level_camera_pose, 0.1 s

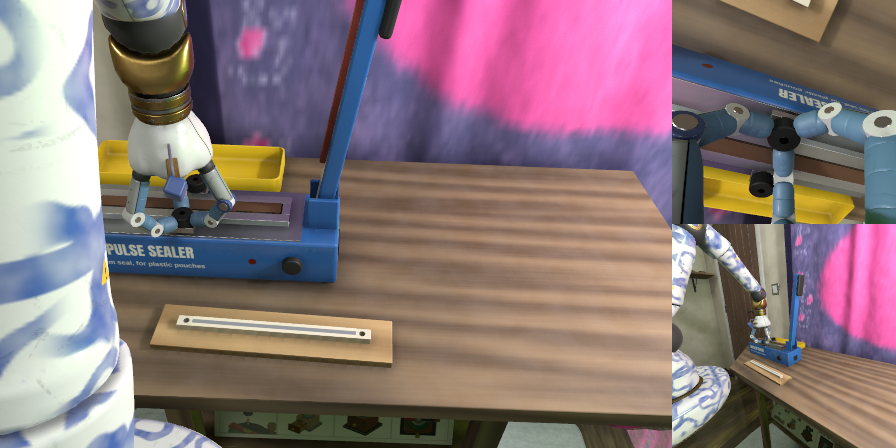R -166 444 518, 0 100 0, -97 0 23, 19, tips 0 -18 131, 16 8 131, -16 9 131. Base. Camera 527, 2 65 76, 100 -3 0
R458611379500600500403500523019t500500500i500500500m500500500 B500500500

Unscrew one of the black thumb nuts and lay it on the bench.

R458611379500600500404500471005t500505497i494495495m507497496
